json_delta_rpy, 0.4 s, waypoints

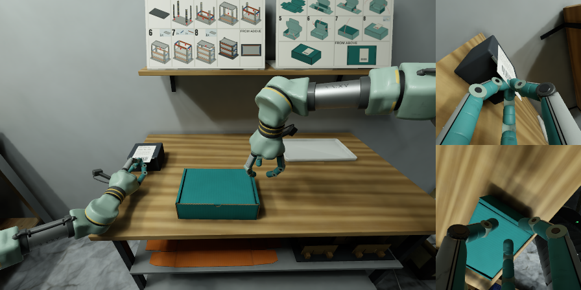R 544 -128 150, 17 0 -98, -98 -1 -17, 36, tips 0 -26 147, 23 13 146, -22 13 146. L 673 301 71, 99 -12 0, 0 0 100, 0, tips 0 10 145, 5 -1 145, -5 -1 146. Base. Head 0 33. Camera 116 1 519, 84 0 -55, 0 -100 0

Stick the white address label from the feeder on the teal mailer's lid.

{"right": {"position": {"x": -0.2, "y": 0.1, "z": 0.1}, "thumb": {"thumb_x": 0.0, "thumb_y": -0.6, "thumb_z": 0.2}, "index": {"index_x": 0.1, "index_y": 0.2, "index_z": 0.0}, "middle": {"middle_x": 0.1, "middle_y": -0.1, "middle_z": 0.0}}, "left": {"position": {"x": -2.4, "y": 0.3, "z": 3.0}, "rotation": {"roll": 0.0, "pitch": -0.1, "yaw": 0.0}, "grip": 0.21, "thumb": {"thumb_x": 0.0, "thumb_y": -22.4, "thumb_z": -14.9}, "index": {"index_x": -28.3, "index_y": 14.7, "index_z": -25.8}, "middle": {"middle_x": 30.2, "middle_y": 15.3, "middle_z": -27.1}}}
